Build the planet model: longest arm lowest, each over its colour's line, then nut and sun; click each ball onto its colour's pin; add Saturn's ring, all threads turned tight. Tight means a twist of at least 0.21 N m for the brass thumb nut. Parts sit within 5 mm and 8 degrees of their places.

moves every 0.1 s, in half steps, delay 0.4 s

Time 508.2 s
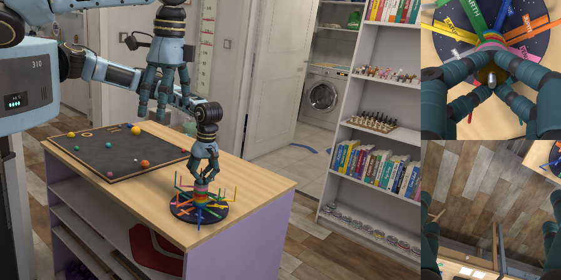C520 R478541417500600500532500595112t519434631i519566631m481566631r481434631e404503406 L504622497500600500406500465023t519521631i519481631m481483630r481519631e452561553

hold
L496498501500498500500
L492496509500488500500
L486496517500476500500
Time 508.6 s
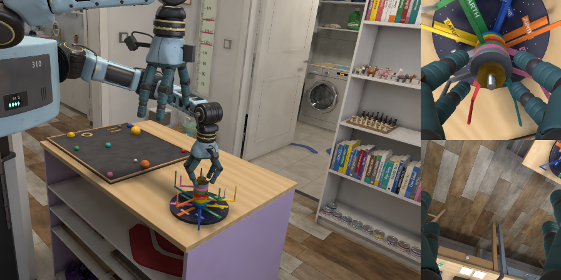C520 R478541417500600500532500595112t519434631i519566631m481566631r481434631e404503406 L504622497500600500406500465040t518528631i519472631m481471631r481528631e452561553

L485498521500470500500
L486500520500472500500
L489500511
L493500504500492500500
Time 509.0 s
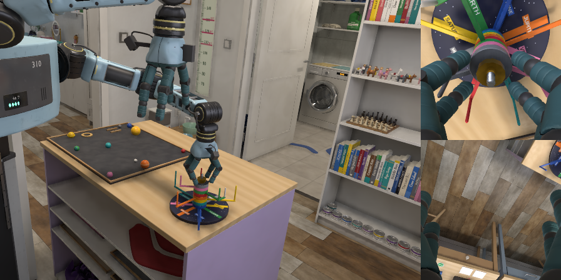C520 R478541417500600500532500595112t519434631i519566631m481566631r481434631e404503406 L503621499500600500409500459038t518527631i519473631m481473631r481527631e451561555

hold
Lt500494500i500505500m500506500r500494500
Lt500498500i500503500m500503500r500497500
Lt500491498i500514497m500514497r500486497
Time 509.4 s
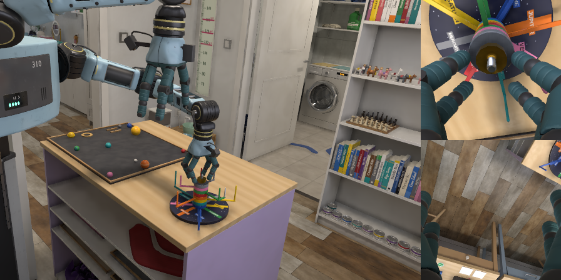C520 R478541417500600500532500595112t519434631i519566631m481566631r481434631e404503406 L501622501500600500415500448038t518527631i519473631m481473631r481527631e450561558

Lt500495500i500504500m500505500r500495500
Li500504500m500504500
Lt500498500i500503500m500502500r500499500
Lt500490496i500517494m500514495r500486495
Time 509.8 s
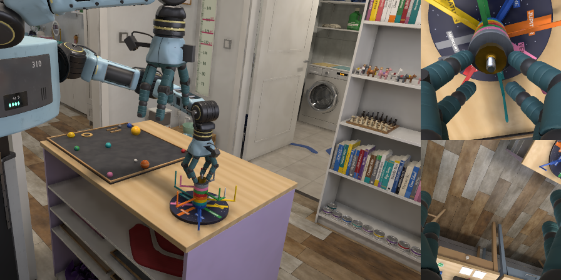C520 R478541417500600500532500595112t519434631i519566631m481566631r481434631e404503406 L501622501500600500415500448027t518522630i519479630m481480630r481520630e450561558

Lt500483492i500528487m500525488r500475488
Lt500480491i500531484m500525486r500474486
Lt500479492i500532485m500518490r500481490
L497496500501502499500r500484492
L499496501501508499500
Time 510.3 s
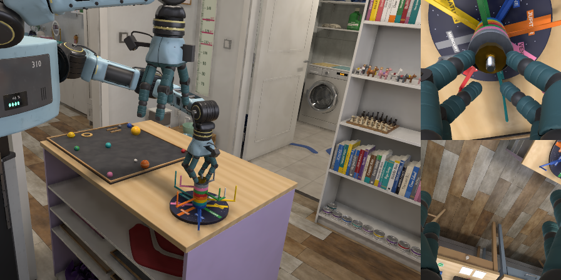C520 R478541417500600500532500595112t519434631i519566631m481566631r481434631e404503406 L501622501500600500415500448025t518520631i519479631m481488628r481512628e450561558

L499496501500514500500r500484491
L499498501500512500500
hold
hold
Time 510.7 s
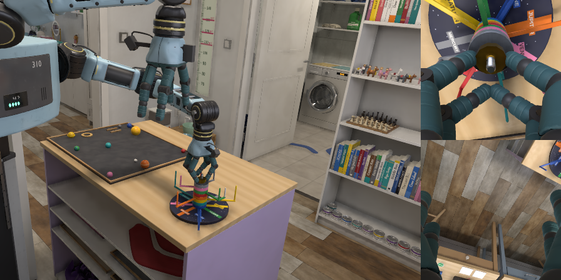C520 R478541417500600500532500595112t519434631i519566631m481566631r481434631e404503406 L501622501500600500414500449023t518520630i519480630m481495626r481505626e450561558

hold
hold
hold
hold
